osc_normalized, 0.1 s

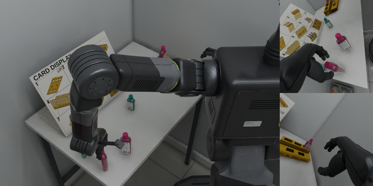R 415 44 173, 55 36 -75, 63 41 66, 60, tips 15 9 124, 24 84 125, 6 84 125, -9 40 66, -21 39 59. L -9 511 124, 0 0 -100, -99 11 0, 44, tips 15 -17 125, 24 -77 125, 7 -76 125, -10 -40 66, -22 -39 60. Base. Camera -649 392 1074, 70 -2 -71, -3 -100 0

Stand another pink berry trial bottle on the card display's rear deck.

[0.000, 0.000, 0.000, 0.000, 0.000, 0.000, -0.24, 0.000, 0.000, 0.000, 0.000, 0.000, 0.000, 0.000, 0.000, 0.000, 0.000, 0.000, 0.000, 0.000, 0.000, 0.000, 0.000, 0.000, 0.000, 0.000, 0.000, 0.000, 0.11, 0.000, -0.023, 0.000, 0.000, 0.016, 0.000, 0.000, 0.016, 0.000, 0.000, 0.000, 0.000, 0.000, 0.000, 0.000, 0.000, 0.000, 0.000]
